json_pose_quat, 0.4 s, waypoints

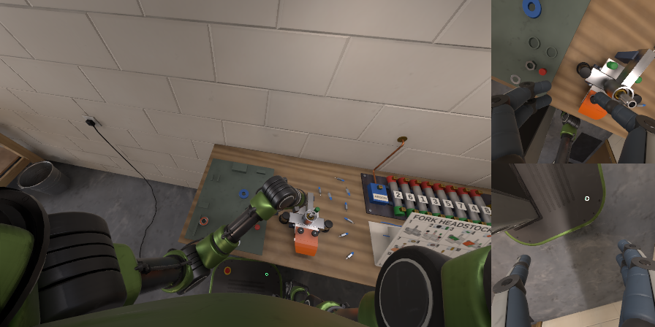R 32 -206 538, 8 -3 -100, 95 -29 9, 126, tips 0 -75 146, 12 74 147, -12 74 147. L 354 -130 1012, 6 4 -100, 27 -96 -2, 60, tips 0 39 138, 12 -38 139, -12 -38 139. Base. Camera 100 5 1726, 53 4 -84, 8 -100 0
{"right": {"position": [0.032, -0.206, 0.538], "rotation": [0.036, 0.804, 0.593, 0.026], "gripper": 0.126, "thumb": [0.000, -0.075, 0.146], "index": [0.012, 0.074, 0.147], "middle": [-0.012, 0.074, 0.147]}, "left": {"position": [0.354, -0.130, 1.012], "rotation": [0.016, -0.990, -0.137, -0.033], "gripper": 0.060, "thumb": [0.000, 0.039, 0.138], "index": [0.012, -0.038, 0.139], "middle": [-0.012, -0.038, 0.139]}, "base": [0.000, 0.000, 0.000]}

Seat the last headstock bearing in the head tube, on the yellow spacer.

{"left": {"position": [0.339, 0.055, 0.977], "rotation": [0.009, -0.914, -0.405, -0.020], "index": [0.012, -0.039, 0.139]}}
